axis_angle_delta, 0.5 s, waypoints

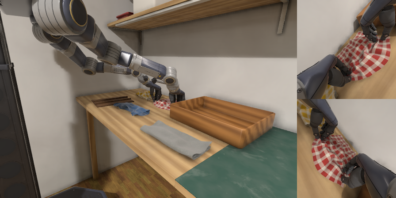R 647 -77 777, 7 3 -100, 90 44 8, 12, tips 15 31 125, 21 57 126, 4 57 125, -13 57 122, -28 59 109. L 646 96 777, 7 -2 -100, -95 31 -8, 3, tips 15 -35 125, 21 -51 126, 4 -56 125, -13 -52 122, -28 -57 109. Base. Camera 0 -721 1070, 56 78 -27, 82 -58 1

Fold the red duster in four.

right position: 0.6 0.2 -0.3; rotation: 0.65 -0.76 -0.02 0.3; gripper: 0.0; thumb: 0.0 1.2 -0.1; index: 0.0 -1.0 -0.2; middle: 0.0 -1.0 -0.1; ring: 0.0 -1.0 0.0; little: 0.0 -1.1 0.0
left position: 0.5 -0.1 -0.1; rotation: -0.29 0.81 0.50 0.1; gripper: 0.0; thumb: 0.0 -0.6 -0.2; index: -0.1 0.4 -0.1; middle: 0.0 0.5 -0.1; ring: 0.0 0.4 0.0; little: 0.0 0.8 0.0
base: 0.0 0.0 0.0
